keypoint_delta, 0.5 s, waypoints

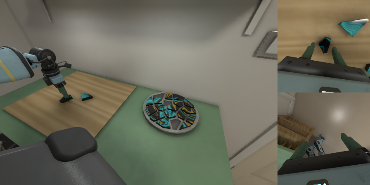R 459 281 -253, -1 100 0, 34 0 -94, 110. L -419 370 467, 0 100 0, 75 0 -66, 57. Base. Head 40 38. Camera 423, 0 61 79, 100 0 0

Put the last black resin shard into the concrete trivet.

R500500500 L500518500508500494493499507 B500500500
